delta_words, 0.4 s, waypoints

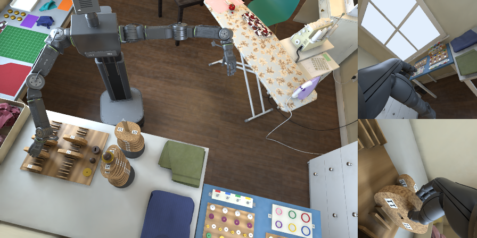R -788 1449 408, -49 87 11, -21 0 -98, 20, tips 12 22 104, 18 55 105, 3 54 105, -11 53 103, -23 57 92. L 376 1079 845, 7 95 -29, -24 30 92, 81, tips 13 10 103, 18 -89 104, 3 -90 105, -11 -90 102, -24 -88 86. Base. Camera 1569, 7 90 42, 100 -8 0

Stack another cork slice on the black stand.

R close 15t500504499i500496500m500497500r500498499l500493500 L right 0 B500500500
